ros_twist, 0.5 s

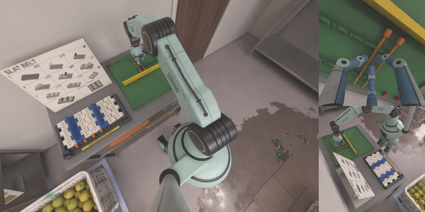R 643 -48 839, 0 0 -100, 0 100 0, 22, tips 0 -19 147, 16 10 146, -17 9 146. Base. Head -34 68. Camera 22 178 1481, 32 -21 -92, -55 -83 0

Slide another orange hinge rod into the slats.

twist: {linear: {x: 0.000, y: 0.000, z: -0.024}, angular: {x: 0.00, y: 0.00, z: 0.00}}
gripper: {position: 0.014}
thumb: {thumb_x: 0.000, thumb_y: 0.012, thumb_z: 0.001}
index: {index_x: -0.006, index_y: -0.005, index_z: 0.000}
middle: {middle_x: 0.008, middle_y: -0.004, middle_z: 0.000}
cmd_vel: {linear: {x: 0.000, y: 0.000}, angular: {z: 0.000}}
head: {pan: 0.00, tilt: 0.00}
